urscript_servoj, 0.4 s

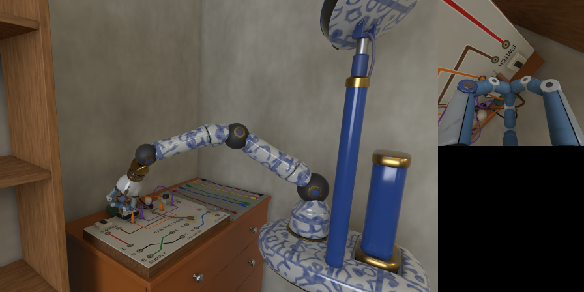R joints -23 54 35 61 -57 53 59, 650 403 1034, 53 9 -84, 83 13 54, 1, tips 0 -9 130, 8 2 133, -8 2 133. Torso joints 573. Base. Camera -158 940 1439, 55 -81 -18, -82 -57 4
servoj([-0.4002, 0.9355, 0.6118, 1.0618, -1.0023, 0.9237, 1.0234])
rq_move(252)
set_thumb([0.000, -0.009, 0.130])
set_index([0.008, 0.002, 0.133])
set_middle([-0.008, 0.002, 0.133])
set_torso([0.573])
set_base([0.000, 0.000, 0.0000])

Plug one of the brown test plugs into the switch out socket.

servoj([-0.5038, 0.8829, 0.3650, 1.3142, -1.3269, 0.6181, 1.4766])
rq_move(255)
set_thumb([0.000, -0.008, 0.130])
set_index([-0.001, -0.001, 0.127])
set_middle([0.001, -0.001, 0.127])
set_base([0.000, 0.000, -0.0002])
